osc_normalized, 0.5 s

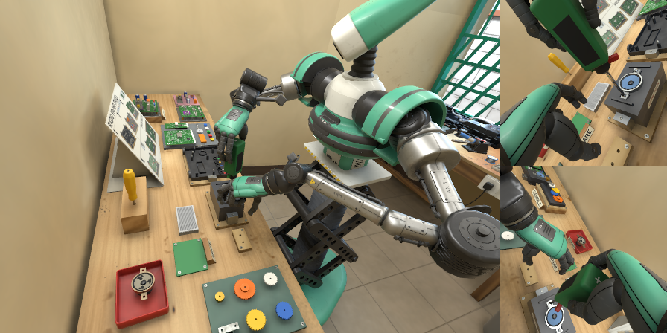R 425 20 244, -1 4 -100, 79 62 1, 36, tips 20 19 124, 23 70 125, 6 69 124, -10 43 56, -22 42 51. L 428 113 132, 16 -13 -98, -80 57 -20, 71, tips 15 -6 124, 24 -92 126, 7 -92 125, -10 -40 66, -21 -39 60. Base. Camera 634 612 630, -34 -76 -55, -93 34 12

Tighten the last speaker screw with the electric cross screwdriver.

[-0.002, -0.004, 0.051, -0.009, 0.003, 0.122, 0.59, -0.009, -0.007, 0.003, 0.000, -0.010, -0.005, 0.000, 0.000, 0.000, 0.000, 0.000, 0.000, 0.000, 0.000, 0.000, 0.000, 0.000, 0.000, 0.000, 0.000, 0.000, -0.43, 0.000, 0.030, 0.000, 0.000, 0.013, 0.000, -0.002, 0.012, 0.000, -0.001, 0.000, 0.010, -0.002, 0.000, 0.010, 0.000, 0.000, 0.000]
